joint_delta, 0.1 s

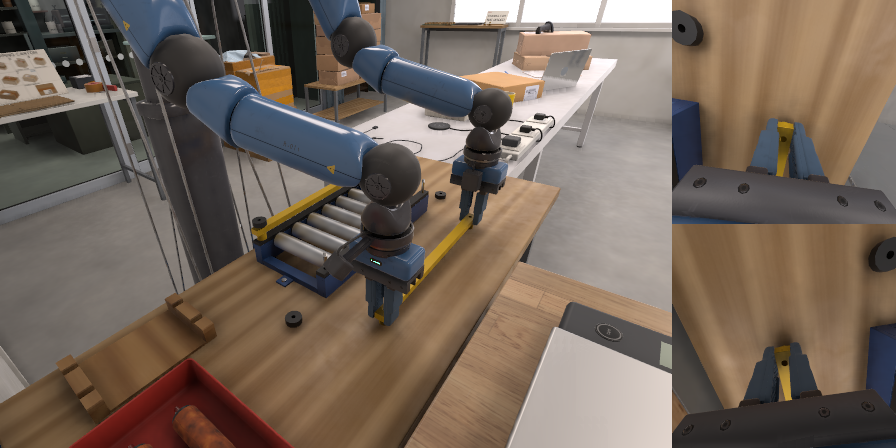R joints -10 24 54 0 -78 -80, 558 -136 27, 0 0 -100, -100 1 0, 18. L joints 0 24 54 0 -78 -91, 563 213 27, 0 0 -100, 100 -2 0, 18. Torso joints 845. Base. Camera 766 -497 435, -54 66 -52, 79 61 -4

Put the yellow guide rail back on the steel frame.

R500488548501464500492 L500489548499464501493 B500500500
